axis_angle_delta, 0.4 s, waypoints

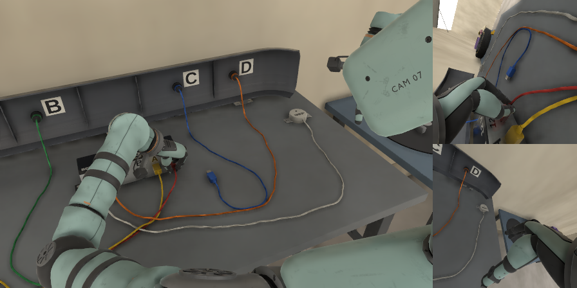R 449 -152 253, -1 0 -100, 84 -54 0, 81, tips 13 -10 103, 18 89 104, 3 90 105. L 601 228 37, 30 6 -95, -19 98 0, 0, tips 15 -32 105, 14 -45 106, 5 -37 60. Camera -78 255 619, 78 -16 -60, -21 -98 -2

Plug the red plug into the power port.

right position: -0.1 0.0 0.1; rotation: -0.10 -0.99 -0.07 0.1
left position: 0.0 0.1 0.4; rotation: -0.27 -0.89 0.38 0.3; gripper: 1.3; thumb: -0.3 1.1 -0.1; index: -0.1 -1.1 -0.1; middle: 0.0 0.0 0.2
